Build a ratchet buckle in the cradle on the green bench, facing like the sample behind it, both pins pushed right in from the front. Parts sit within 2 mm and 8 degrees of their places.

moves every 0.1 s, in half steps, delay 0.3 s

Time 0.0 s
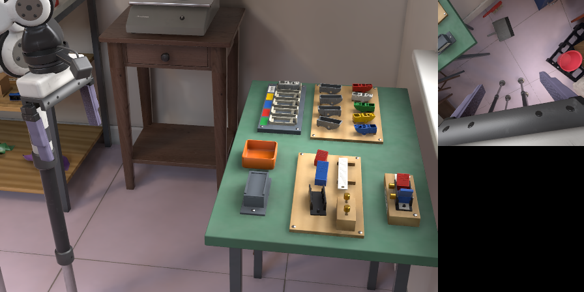C531 R440630472513599498452505412110e345595466

hold
B499502500
B497507500
B493514500
B490520500
B487526500
B484532500
B482536500
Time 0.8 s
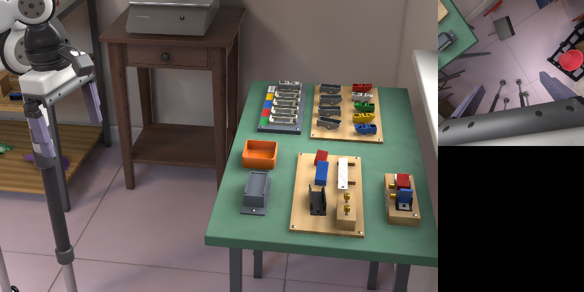C531 R440630477513599498452505412110e345595469

B481538500
B480540500
B480540500
B480539500
B481537499
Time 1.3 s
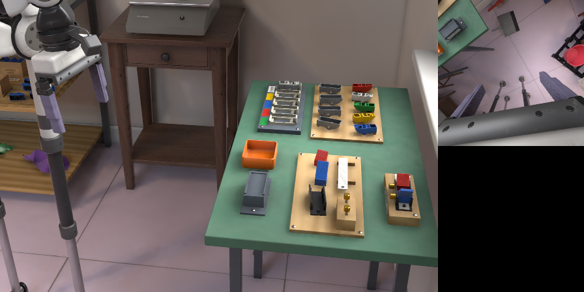C531 R440630497513599498452505412110e344595489

B483535499
B486531500
B488525500
B490518500
B493512500
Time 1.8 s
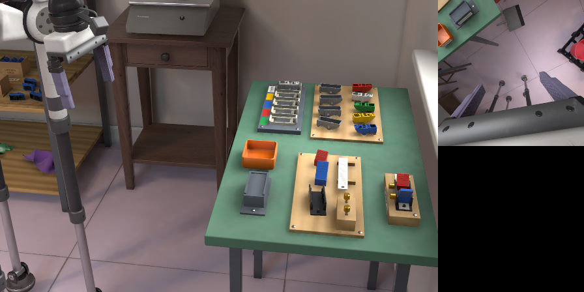C531 R439630520513599498452505413110e344595512

hold
hold
hold
hold
hold
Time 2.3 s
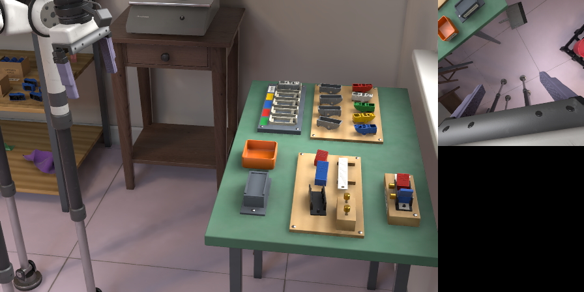C531 R439630528513599498452504413110e344595522

hold
hold
R510502499500502500500
R524506498497506501460
R544514496495514501460
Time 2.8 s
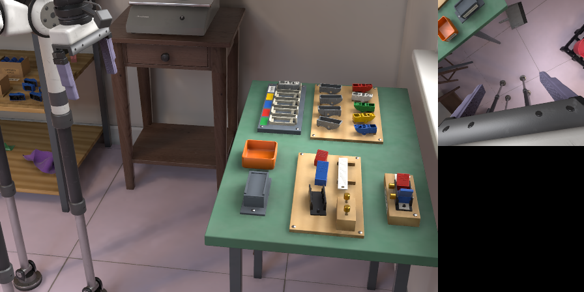C531 R439630528513599498452505413110e344595522

R562520493492518502460
R575526491489522503500
R585530490487526502460
R590534491488526500460
R590538491488526500471e607478469
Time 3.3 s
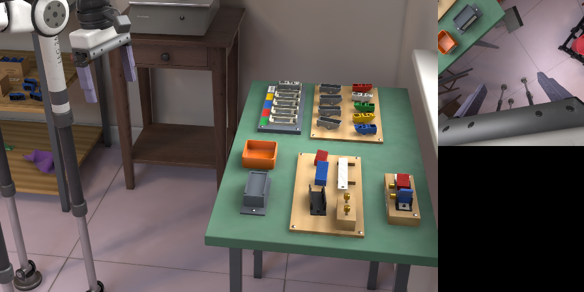C531 R450634527511599493443500418095e353590517

R590538491487526499500e613514463
R590540491488526497500e612522469
R590542491488526497500
R587540491486528496500
R585540490486526496500
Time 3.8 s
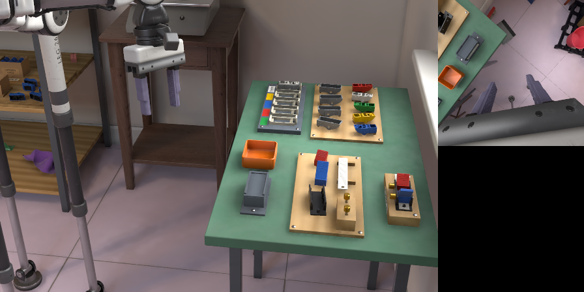C531 R474643524507598480424492435053e381583507

R586542489486526496500
R588544490484526495500
R587544491485524494500
R584544492485524494500
R585544490485524494500
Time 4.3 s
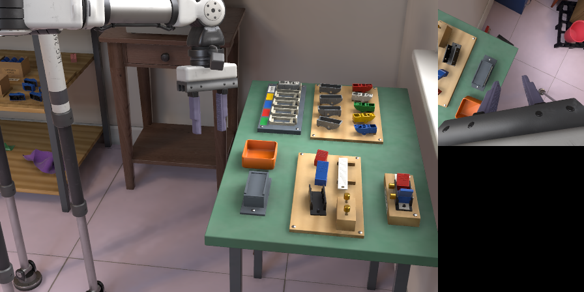C531 R498654521503594467410488457044e411585505

R587544491486524492500
R585544490485524491500
R584544492485524491500
R584546492485524491500
R582548491485522491500
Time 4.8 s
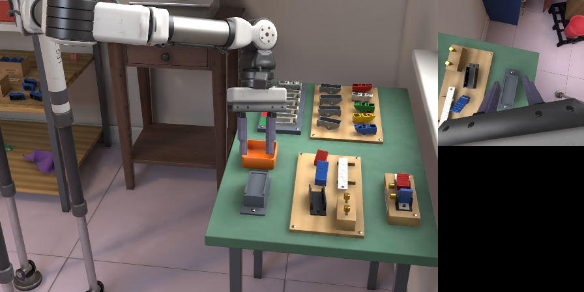C531 R519665519500590456403489478044e437592511

R578548491485522491500
R565544492487518490500
R552538494489514491500
R533528496493508496500
R515518498497504498500
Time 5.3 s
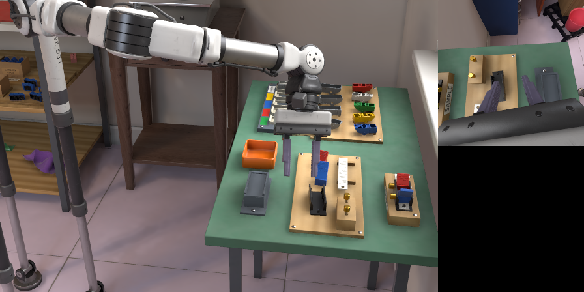C531 R543678516495582444400496503044e460604524

R505508499
hold
hold
hold
R504508498501500498500
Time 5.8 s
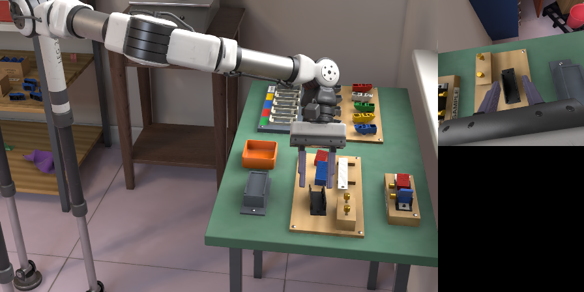C531 R549683515494580440400500509044e468610531

R507516497499500497500
R507524497
R504526498
R501522498501500498500
R500514500
R500506500
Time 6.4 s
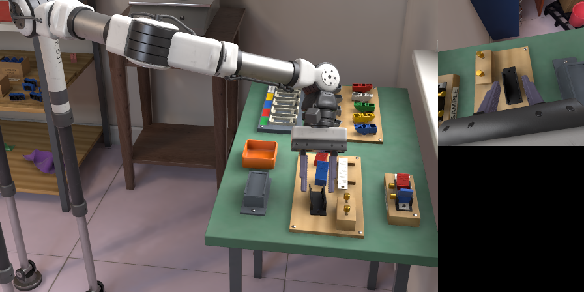C531 R551686515496580440400501509044e469612532

R500502500
hold
R501500498500500500460
R501500498500500500460
R500500500500500500460
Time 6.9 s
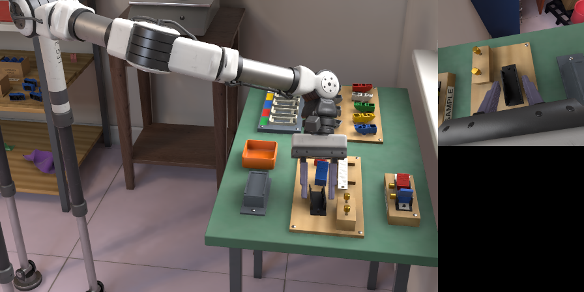C531 R551689515496580441400502509044e469614532

hold
R500500500500500500468
hold
hold
hold
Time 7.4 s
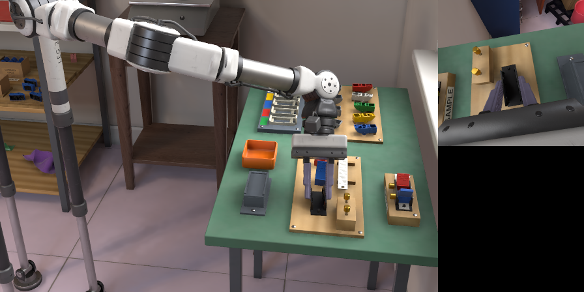C531 R551689515496580441400502509031e469614532

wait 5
R500494500
R498486499
R497474501
R493466503
R484462507
R471460510500502500500
R454468514500506500500
R445474518501506503500
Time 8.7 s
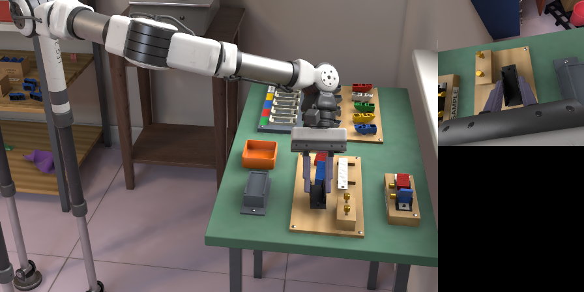C531 R550685515496580441400502508031e468611531

R438482521501506503500
R436488522500508500500
R433498523500508500500
R436506522
R444514520502504501500
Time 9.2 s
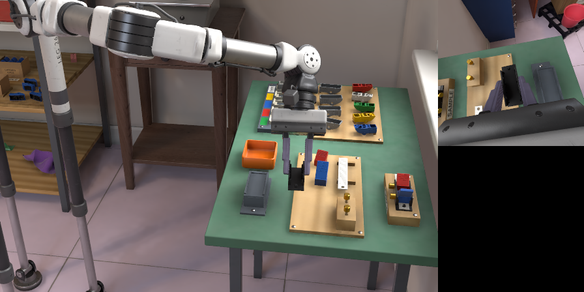C531 R538677519494580441401501512031e460603524

R453518516502504501500
R471518510
R485514505
R495508501
hold
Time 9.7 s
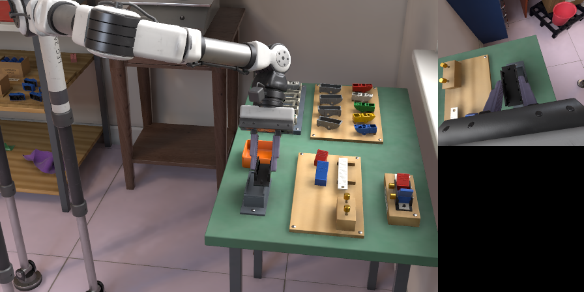C531 R522678525491581441401501517031e452601518

hold
R502506501497502501500
R501512503
R499514502498500499500
R500514500
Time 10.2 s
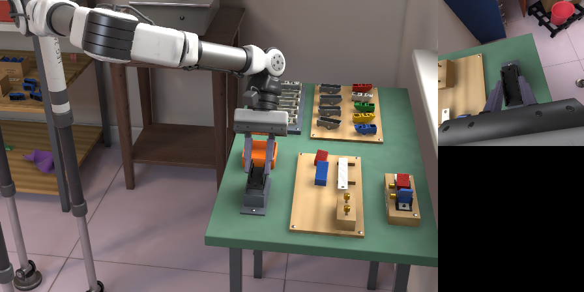C531 R520680526491581442401501517031e452602517

R500512500
R500510500
R500508500
hold
hold
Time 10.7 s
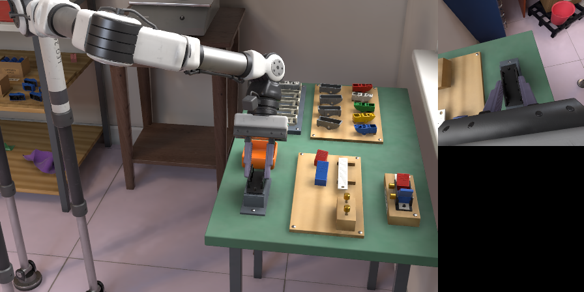C531 R520684526491580441402501518031e453604518

hold
R500500500
hold
hold
hold
R500500500500500500510
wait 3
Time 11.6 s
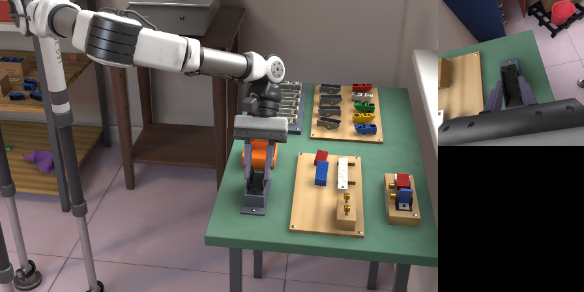C531 R520684526491580440402501518031e453604518

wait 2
R502496501
R502488501
R503478502
R510470503
R526466511
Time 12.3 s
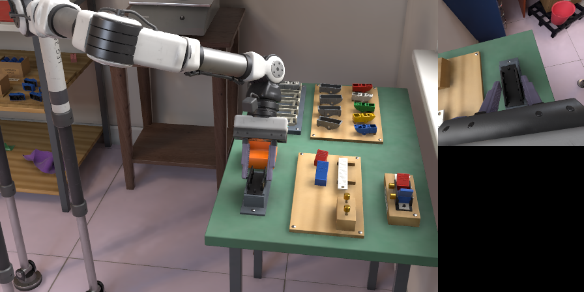C531 R520684526491580441402501518041e453604518

R543470518500502500488
R557480525
R570490530497500501500
R578496533
R580498534
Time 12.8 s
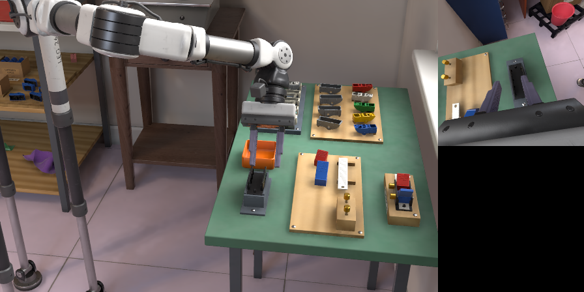C531 R525676528490580441402501518041e456601521

R580500534
R580504534498500499500
R580508534
R578514533
R572522531
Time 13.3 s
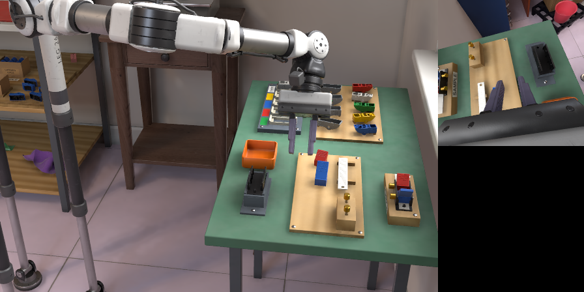C531 R546675537490579440402501518029e472606536

R564528526
R547534519498500499500
R531534511
R516528505
R506520501
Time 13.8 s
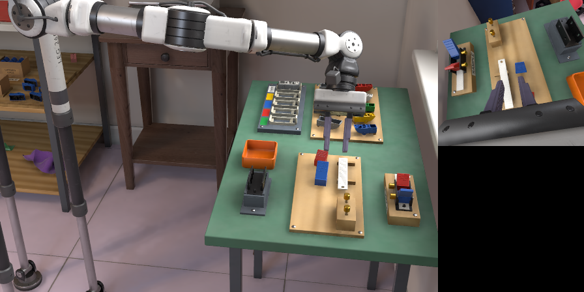C531 R564679545489579440402501519029e485615561

hold
hold
R500500500
hold
hold
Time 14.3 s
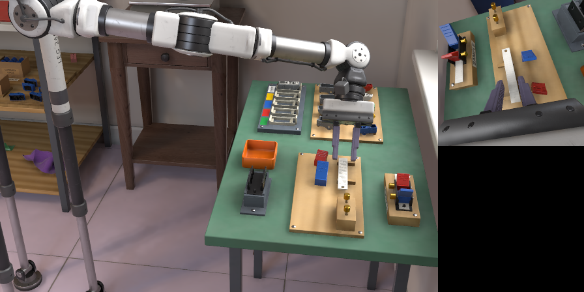C531 R570686547489579440402501519029e488622572

R500504500
R499510502501498503500
R499516502
R501520503
R500516500
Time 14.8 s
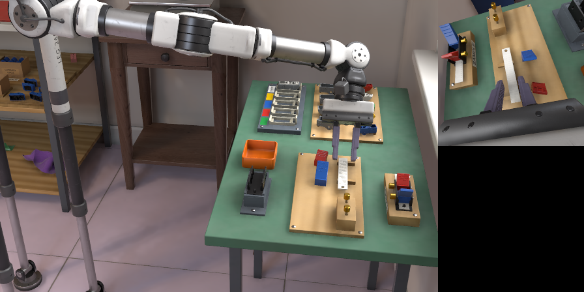C531 R570686547490579440402502519029e488622571

R500510500
hold
hold
hold
R500500500500500500471
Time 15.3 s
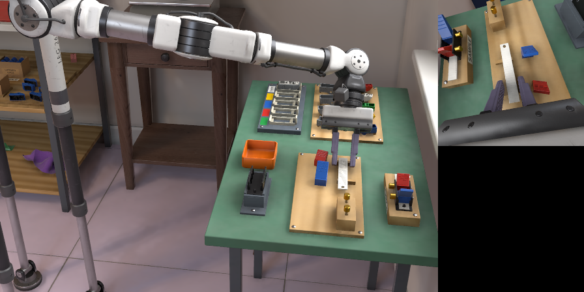C531 R570690547489579440402500518029e488625574

hold
hold
hold
hold
hold
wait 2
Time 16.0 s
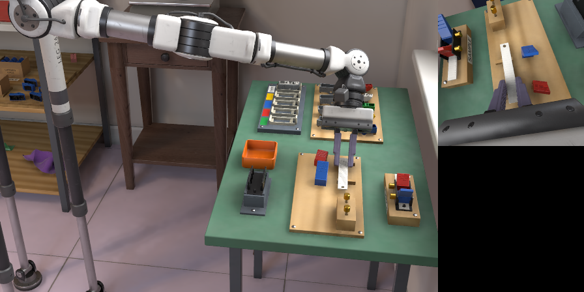C531 R570690547489579440402500518019e488625574

R500494500
R500486500
R498474499
R497466498501500498500
R488458497499500495500
R473454495498500492500
R457458490496500488500
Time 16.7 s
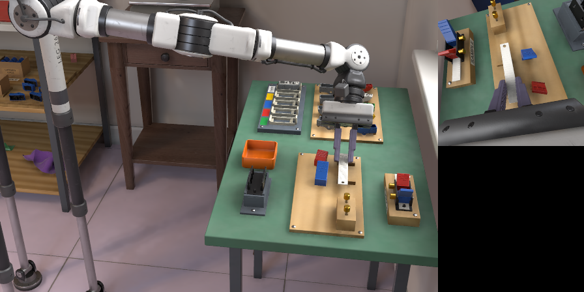C531 R569686547489579440402500518019e488623572

R444466488496500484500
R434476486497500482500
R427482486497502482500
R424490487496502479500
R425494485496500479500
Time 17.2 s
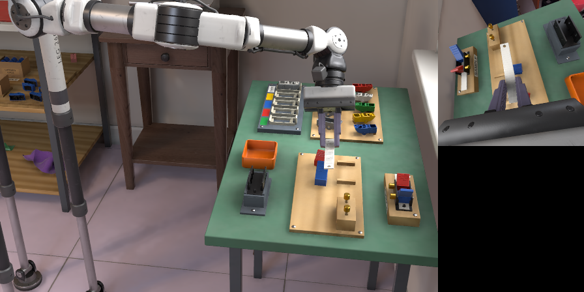C531 R559676545499577437402513517019e481609550

R423500484499500478500
R424506487501500479500
R427512489501500482500
R433518488501500487500
R443522489501500491500
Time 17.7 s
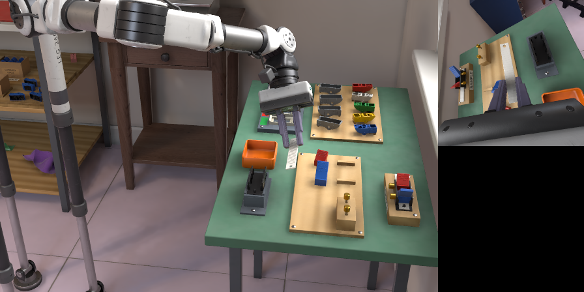C531 R538674542514574435407532516019e465600529

R457524493501500494500
R474520496
R487514499
R494506499
R498502499
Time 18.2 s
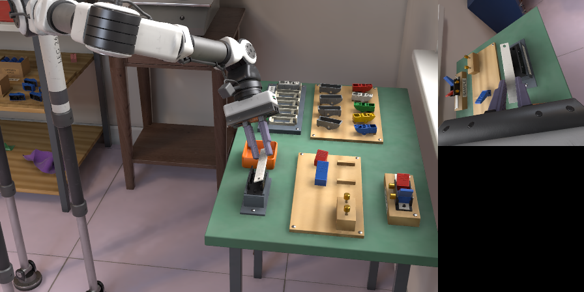C531 R523679539522573435410541516019e452600518

hold
hold
R500502500498500499500
R499504497497500501500
R499508497
R500510500
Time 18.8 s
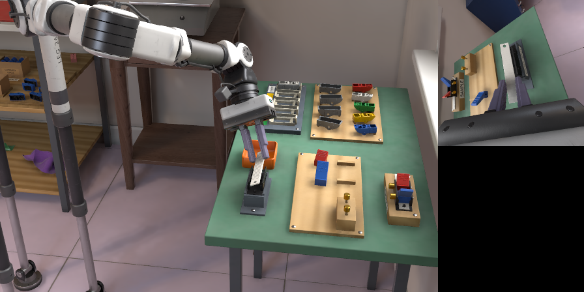C531 R522680539522573435410541516019e452601517

R500512500
R498510499
R497508501500500507500
R499506502504500521500
R502504501505500531500
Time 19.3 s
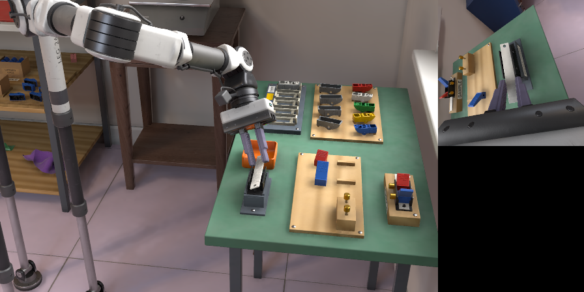C531 R522683538522572434410541516019e452602518

R503502499506500536500
R501502498506500536500
R502504501506500536500
R502506501506500529500
R502508501502500515500
